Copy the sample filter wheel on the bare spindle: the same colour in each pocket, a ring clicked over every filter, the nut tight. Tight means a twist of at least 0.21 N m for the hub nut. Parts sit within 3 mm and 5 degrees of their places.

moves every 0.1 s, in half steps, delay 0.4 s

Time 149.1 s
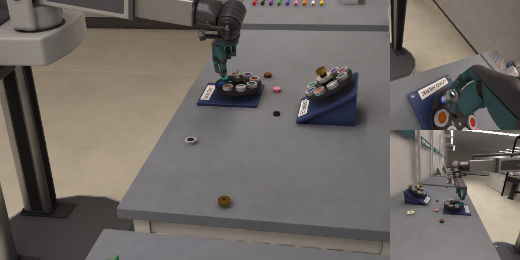C527 R512686716500600499476501597026t515526622i524566623m507568622r492529568l483531561e497633695

hold
R502500499
hold
R499500496
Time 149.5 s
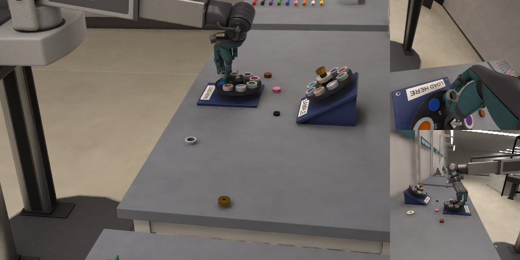C527 R514690722500600500464500593026t515526622i524566623m507568622r492529568l483531561e504637704

R497500492
R498502494
R501504497
R502506499
R502510499
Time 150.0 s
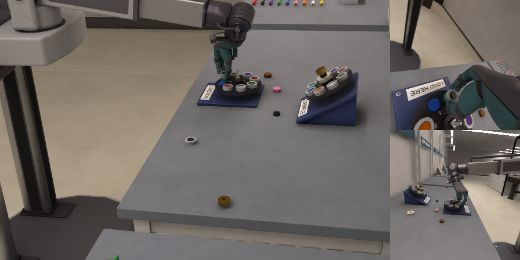C527 R513690722500600500464500593026t515526622i524566623m507568622r492529568l483531561e504637704

R499512498
R499510498
hold
hold
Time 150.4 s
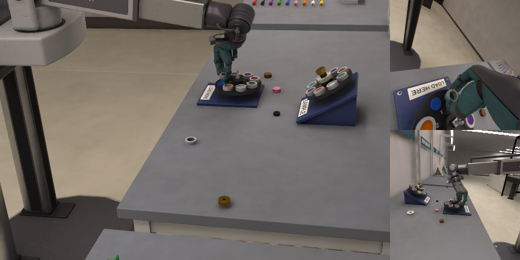C527 R513691722500600500464500593026t515526622i524566623m507568622r492529568l483531561e503638703

hold
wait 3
R499502498
hold
R501500497
